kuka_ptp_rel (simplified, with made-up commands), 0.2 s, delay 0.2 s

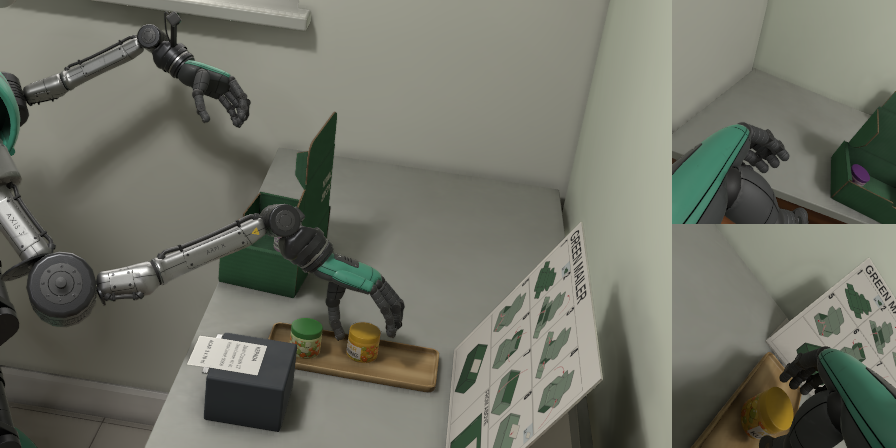R joints 35 43 -8 86 16 -65 22, 626 -491 54, 15 -26 -95, 92 -32 23, 63, tips 15 8 125, 21 86 126, 4 86 125, -13 86 122, -28 88 109. L joints 37 31 -10 99 71 -66 36, 589 137 155, -3 -83 -56, -100 3 1, 56, tips 15 -12 124, 21 -82 125, 4 -83 125, -13 -83 122, -28 -84 109. Torso joints 220. Base. Camera -79 -1797 975, 39 80 -45, 92 -38 11

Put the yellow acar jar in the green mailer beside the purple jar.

R: PTP_REL {A1 0.02, A2 -0.01, A3 -0.01, A4 -0.05, A5 0.00, A6 0.03, A7 -0.01}
R: GRIP(61.2)
R: SET_thumb({thumb_x -0.7, thumb_y -10.3, thumb_z 0.1})
R: SET_index({index_x 0.0, index_y 3.5, index_z 0.0})
R: SET_middle({middle_x 0.0, middle_y 1.4, middle_z 0.0})
L: GRIP(56.0)
